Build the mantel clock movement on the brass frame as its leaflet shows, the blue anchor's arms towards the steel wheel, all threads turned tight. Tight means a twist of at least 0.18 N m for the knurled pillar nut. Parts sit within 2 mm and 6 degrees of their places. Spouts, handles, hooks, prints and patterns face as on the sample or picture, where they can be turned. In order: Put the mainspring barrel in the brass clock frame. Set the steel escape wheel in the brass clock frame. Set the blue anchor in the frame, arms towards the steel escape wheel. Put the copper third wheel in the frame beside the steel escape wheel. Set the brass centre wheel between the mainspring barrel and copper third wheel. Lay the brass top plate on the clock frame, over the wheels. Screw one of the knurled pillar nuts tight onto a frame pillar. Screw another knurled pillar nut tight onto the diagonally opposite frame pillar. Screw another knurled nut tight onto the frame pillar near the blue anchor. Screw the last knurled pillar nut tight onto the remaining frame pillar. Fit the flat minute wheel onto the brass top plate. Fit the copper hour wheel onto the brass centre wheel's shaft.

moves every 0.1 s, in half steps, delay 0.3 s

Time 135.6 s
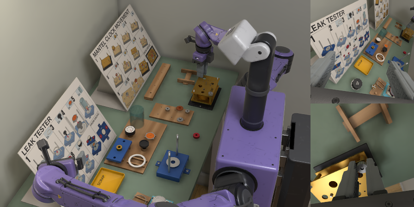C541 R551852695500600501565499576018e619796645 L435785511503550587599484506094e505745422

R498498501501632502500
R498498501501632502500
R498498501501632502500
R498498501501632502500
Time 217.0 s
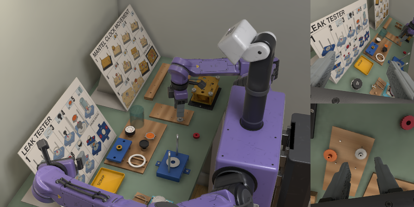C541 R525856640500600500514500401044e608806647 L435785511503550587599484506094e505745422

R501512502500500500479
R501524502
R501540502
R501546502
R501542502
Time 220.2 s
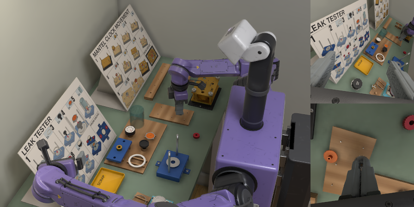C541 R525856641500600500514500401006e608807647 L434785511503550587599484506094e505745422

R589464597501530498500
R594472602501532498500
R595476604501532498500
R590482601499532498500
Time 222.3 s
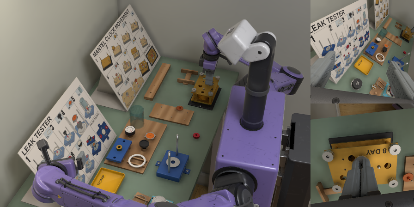C541 R558850678499600499473499404006e627811633 L435785511503550587599484506094e505745422

hold
hold
hold
R500500500500500500510
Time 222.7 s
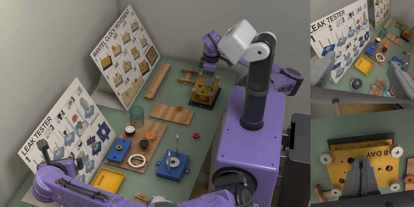C541 R558852678499600499473499404006e627812632 L435785511503550587599484506094e505745422

R500500500500500500509
hold
hold
R499494498
R499482498
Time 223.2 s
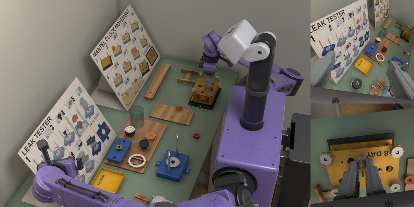C541 R558852678499600499473499404015e627812632 L435785511503550587599484506094e505745422

R499472498
R500466500
R500470500500478500500
R501480502500442500500
R501488502500406500500
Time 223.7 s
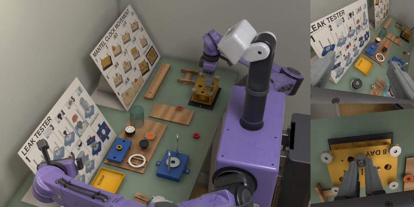C541 R558850678499600499473499404015e627811632 L435785511503550587599484506094e505745422

R500492500501386502500
R500494500501380502500
R500494500501380502500
R500494500502380501500
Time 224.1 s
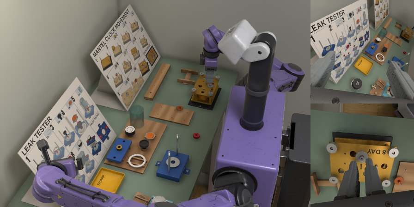C541 R558846678500600499508499400015e628805634 L435785511503550587599484506094e505745422

R502494499502380501500
R502496499502380501500
R500494500500380500500
R500490500500400500500
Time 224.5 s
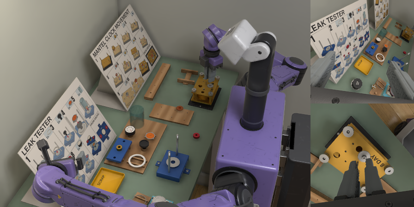C541 R558845678499600499571500430015e630799635 L435785511503550587599484506094e505745422

R498480499500438500500
R492474494502468501529
R479472483506480500500
R463482473512476499500
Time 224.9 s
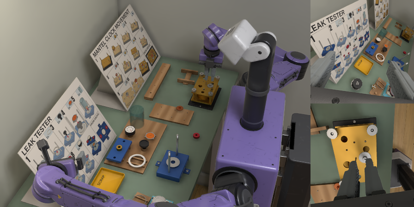C541 R558844678500600499598500482015e630795636 L435785511503550587599484506094e505745422

R447498461516468499500
R437510454519462501500
R432518451520460503500
R431518449520458505500
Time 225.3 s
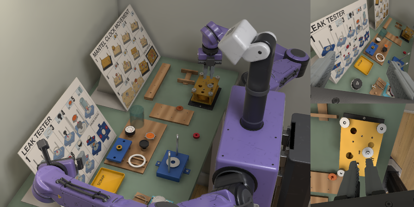C541 R554839675500600504600500502015e629793637 L435785511503550587599484506094e505745422

R429520450518458505500
R429520448519458507500
R429522448517458508500
R434532452517462508500
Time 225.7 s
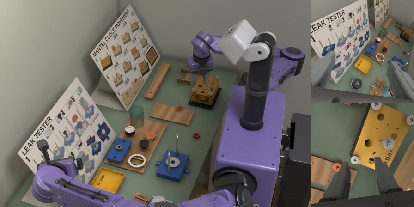C541 R544842668497599514597500523044e627793639 L434785511503550587599484506094e505745422

R445548462512468507500
R463556473508478506500
R481552485504488505500
R494536493
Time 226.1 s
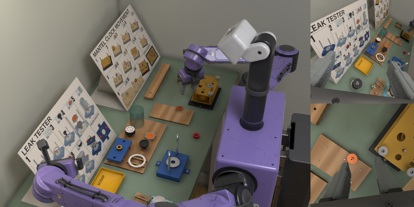C541 R532846659489597522589500546044e622793643 L434785511503550587599484506094e505745422

R500518500501498502500
hold
hold
R500500500
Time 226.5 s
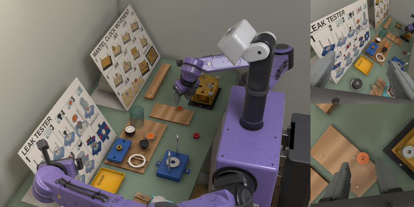C541 R527855655484596525584500555044e620793645 L434785511503550587599484506094e505745422

hold
R499506502500500500480
R495516506
R495530510
R493542510
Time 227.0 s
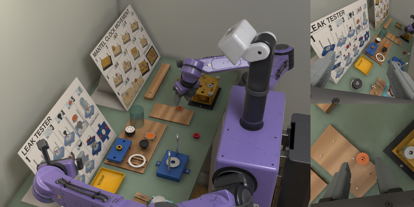C541 R527855655484596525583500555044e620793645 L434785511503550587599484506094e505745422

R496544507
R497538503
R501524502
R500512500
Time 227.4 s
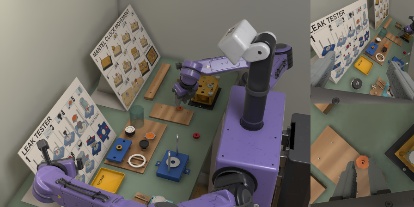C541 R526859657484596525583500555024e618793646 L435785511503550587599484506094e505745422

hold
hold
R500500500500500500476
hold
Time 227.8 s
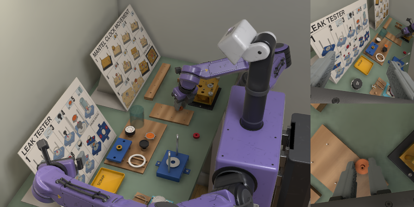C541 R526865657484596525583500555024e617793646 L435785511503550587599484506094e505745422

hold
hold
R500496500
R500492500
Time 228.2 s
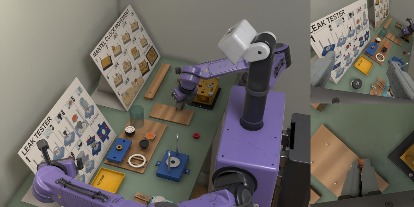C541 R526865657484596525583500555008e617793647 L434785511503550587599484506094e505745422

R500484500
R502476499
R502472499
R502474499
R500480500
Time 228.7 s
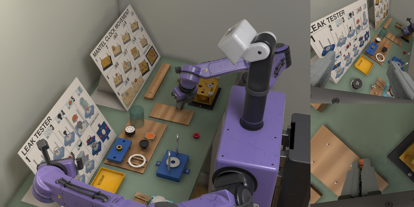C541 R526864657484596525583500555008e617793646 L434785511503550587599484506094e505745422

hold
hold
hold
R500488500
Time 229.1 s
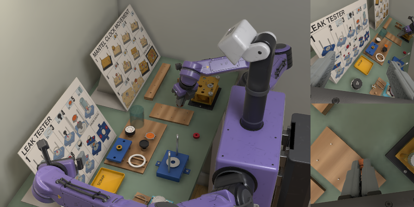C541 R526859657483596525583500555008e618793646 L435785511503550587599484506094e505745422

R500474500
R506450505500498500500
R514430511500492500500e523490487
R532422524500482500500e542496471
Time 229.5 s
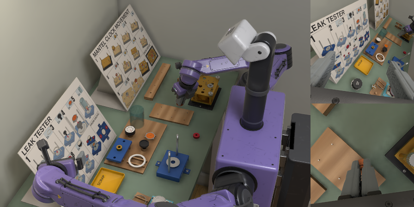C541 R526858657483596525583500555008e618793646 L434785511503550587599484506094e505745422

R550428537500472500500
R566444549500462500500
R574460555500458500500
R577470559500456500500
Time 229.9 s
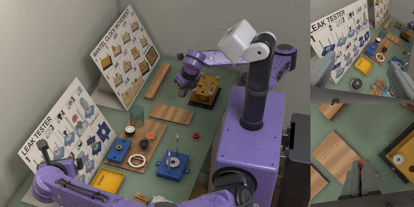C541 R530845660481595523578500562008e624793641 L434785511503550587599484506094e505745422

R576474559500456500500
R575480557500456500500
R569490553500458500500
R556514542500466500500
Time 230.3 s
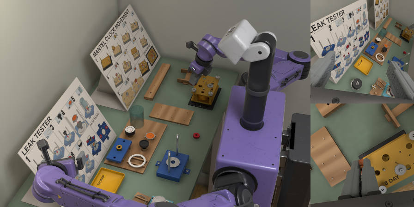C541 R541839669476595518563501578008e633793634 L435785511503550587599484506094e505745422

R540536530502476499500
R521546517
R510540507
R502524501500498500500
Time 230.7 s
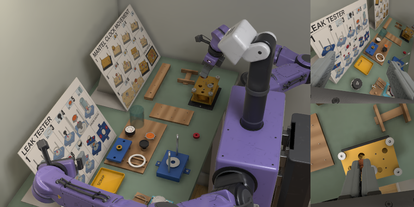C541 R553840678473595512542501591008e639793627 L435785511503550587599484506094e505745422

hold
R500502500
hold
hold
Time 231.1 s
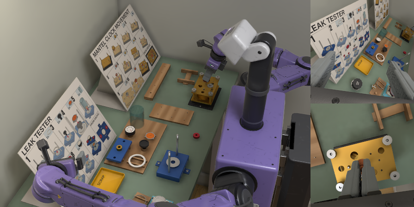C541 R554845679473595512540500592008e639794626 L434785511503550587599484506094e505745422

R500504500500500500506
R500508500
R500512500
R500512500
R500512500
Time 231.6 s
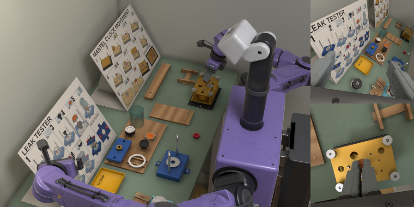C541 R554846679473595511540501592008e639794626 L435785511503550587599484506094e505745422

R500512500
R500514500
R500514500
R500512500
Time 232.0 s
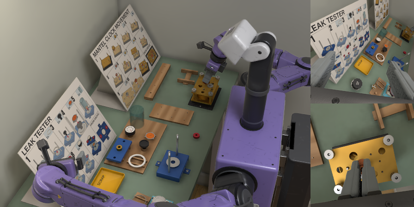C541 R554848679472595511540501592008e639795626 L435785511503550587599484506094e505745422

R500510500
hold
hold
hold
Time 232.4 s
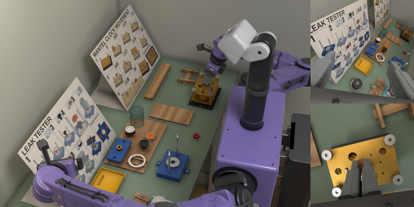C541 R554850679472595511540501592008e639795626 L435785511503550587599484506094e505745422

R500502500500500500510
R500502500500500500508
hold
hold
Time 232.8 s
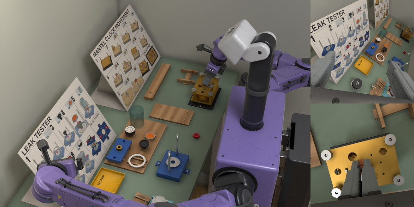C541 R554850679472595512540500592009e639795626 L435785511503550587599484506094e505745422

R500496500
R500486500
R500470500
R500450500
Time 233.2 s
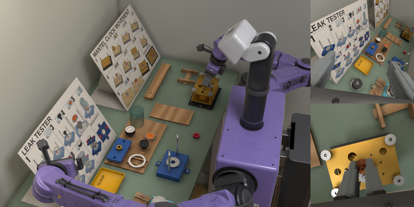C541 R554851679472595512540500592016e639796626 L435785511503550587599484506094e505745422

R501432496
R502424487
R507426473500500500540
R510436462500500500540
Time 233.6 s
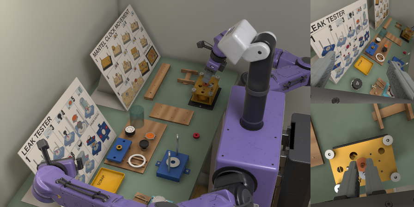C541 R554845679472595512540500592016e639795626 L435785511503550587599484506094e505745422

R511450459500500500540
R508466464499500498524
R507480475
hold
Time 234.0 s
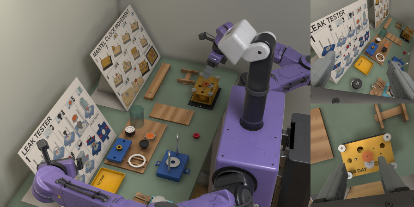C541 R555833675472595512540500592067e641792624 L434785511503550587599484506094e505745422

R501498496498500501500
R500500500
hold
hold
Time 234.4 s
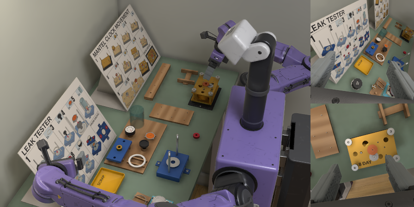C541 R557829671473596512540500592080e643791622 L435785511503550587599484506094e505745422

hold
hold
hold
hold
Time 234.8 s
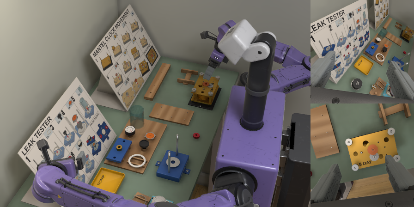C541 R557829671473596511540501592080e643791622 L435785511503550587599484506094e505745422

hold
hold
hold
hold
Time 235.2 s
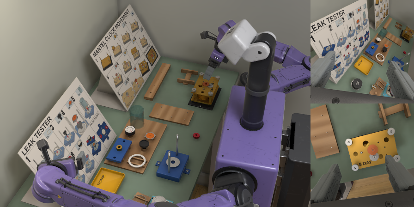C541 R557829671473596511540501592080e643791622 L435785511503550587599484506094e505745422

hold
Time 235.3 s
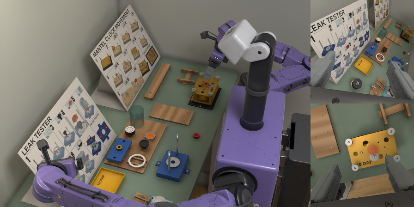C541 R557829671473596511540501592080e643791622 L435785511503550587599484506094e505745422

hold
hold
hold
hold
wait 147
done
